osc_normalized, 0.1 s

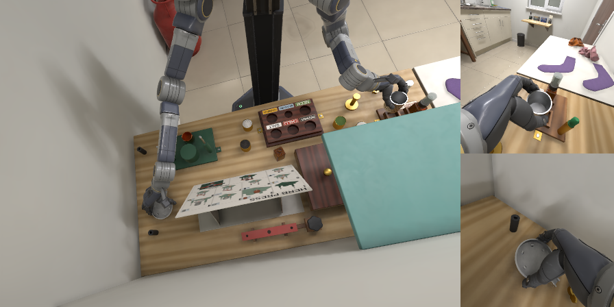R 707 -397 18, 24 10 -97, 40 -92 0, 90, tips 15 -5 125, 24 100 125, 6 99 125, -10 40 59, -21 40 53. L 270 501 120, 43 54 -72, 79 -62 0, 50, tips 16 -15 124, 24 -79 125, 7 -81 125, -10 -43 55, -22 -42 51. Base. Camera 777 54 999, -30 -17 -94, -8 98 -16

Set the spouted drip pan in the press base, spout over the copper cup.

[0.001, 0.001, 0.081, 0.000, 0.000, 0.000, -0.55, 0.000, 0.000, 0.000, 0.000, 0.000, 0.000, 0.000, 0.000, 0.000, 0.000, 0.000, 0.000, 0.000, 0.000, 0.000, 0.000, 0.000, 0.000, 0.000, 0.000, 0.000, 0.26, 0.000, 0.000, 0.000, 0.000, 0.000, 0.000, 0.000, 0.000, 0.000, 0.000, 0.000, 0.000, 0.000, 0.000, 0.000, 0.000, 0.000, 0.000]
